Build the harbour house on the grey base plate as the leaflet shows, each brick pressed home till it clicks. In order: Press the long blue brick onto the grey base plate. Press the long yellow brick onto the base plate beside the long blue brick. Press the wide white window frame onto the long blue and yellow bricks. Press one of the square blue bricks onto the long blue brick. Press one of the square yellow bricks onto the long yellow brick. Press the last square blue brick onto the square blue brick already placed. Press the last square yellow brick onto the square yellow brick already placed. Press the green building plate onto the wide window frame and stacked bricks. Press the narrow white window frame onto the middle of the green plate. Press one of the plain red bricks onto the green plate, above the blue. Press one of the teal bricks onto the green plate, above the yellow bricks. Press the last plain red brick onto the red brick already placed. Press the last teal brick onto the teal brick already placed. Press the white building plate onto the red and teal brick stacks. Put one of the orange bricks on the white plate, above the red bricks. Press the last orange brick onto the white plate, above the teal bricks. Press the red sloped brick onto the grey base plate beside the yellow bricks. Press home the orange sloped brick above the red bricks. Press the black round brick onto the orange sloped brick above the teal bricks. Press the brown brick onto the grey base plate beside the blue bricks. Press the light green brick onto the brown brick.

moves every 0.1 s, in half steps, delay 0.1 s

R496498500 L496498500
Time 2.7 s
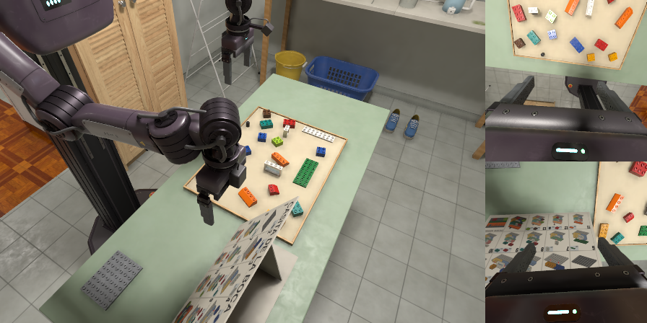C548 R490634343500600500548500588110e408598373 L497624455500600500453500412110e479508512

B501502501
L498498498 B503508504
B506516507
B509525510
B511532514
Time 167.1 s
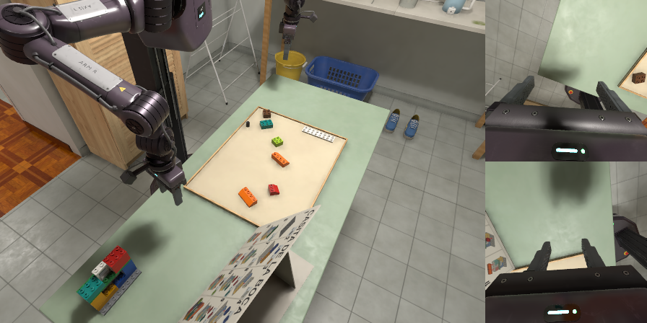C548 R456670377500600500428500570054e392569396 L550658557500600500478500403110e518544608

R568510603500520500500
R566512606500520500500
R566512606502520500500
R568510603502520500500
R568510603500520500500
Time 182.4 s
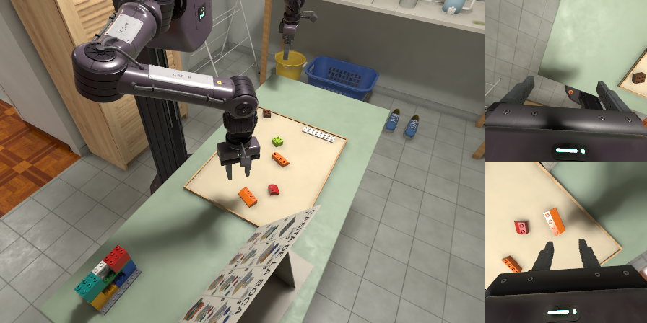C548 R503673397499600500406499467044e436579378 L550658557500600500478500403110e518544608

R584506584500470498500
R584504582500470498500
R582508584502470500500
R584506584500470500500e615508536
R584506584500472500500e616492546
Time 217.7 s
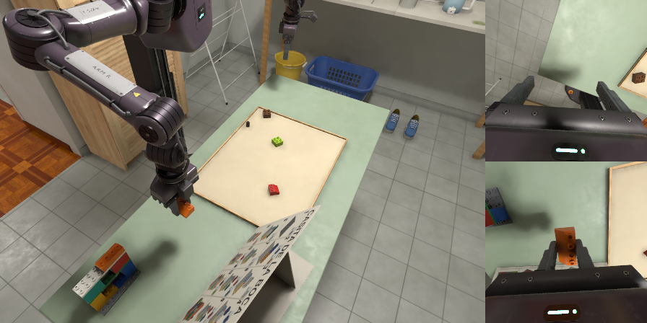C548 R459665358500600500564500576031e400567390 L550658557500600500478500403110e518544608

R449484454500562500500
R449484454498562500500e498484504
R449486454498562500500e500490502
R449486454500562500500e498496502
R449486454500562500500e506490498
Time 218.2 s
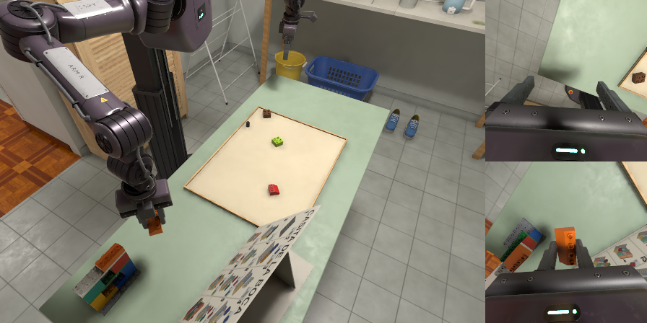C548 R444661343500600500598500520031e397564393 L550658557500600500478500403110e518544608

R446486452498562500500
R442486444498562500500
R431486437500560500500
R427488433500552500500
R429494435500538500500
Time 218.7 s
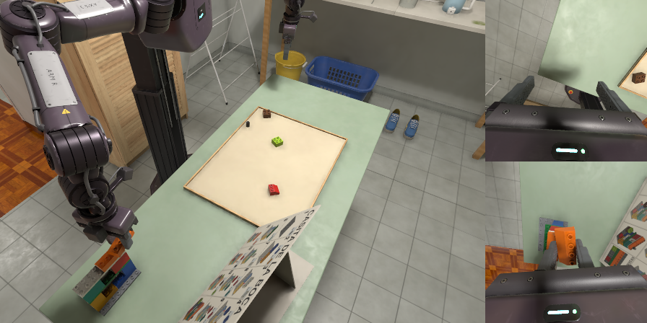C548 R427658326500600500592500461031e400564390 L550658557500600500478500403110e518544608

R440504444498522502500
R453512455498512502500
R466516470
R479520485
R490516495498500500500
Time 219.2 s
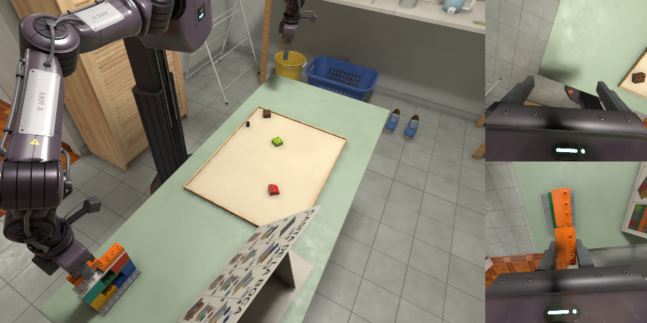C548 R414661314500600500585500447031e410569385 L550658557500600500478500403110e518544608

hold
hold
hold
hold
hold
R500518502
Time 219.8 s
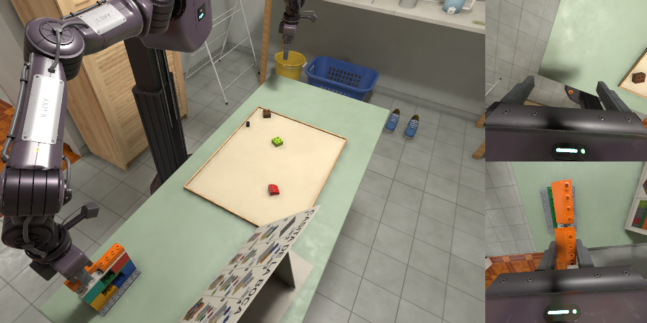C548 R413663313500600500585500447031e410569385 L550658557500600500478500403110e518544608

R500534502500498500500
R502528502
R500514504
R500506506
R498502506
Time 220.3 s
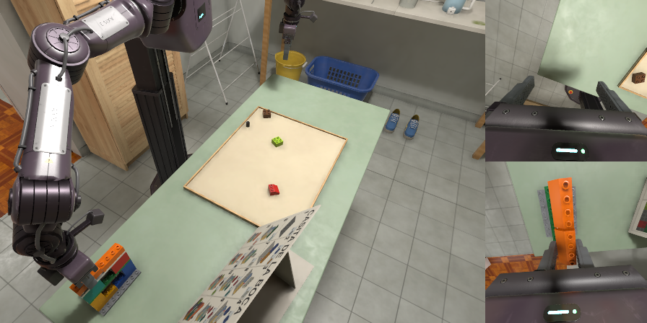C548 R414669313500600500585500448031e411571384 L550658557500600500478500403110e518544608

R498502504
R498504502
R500508502
R500512502
R500520502
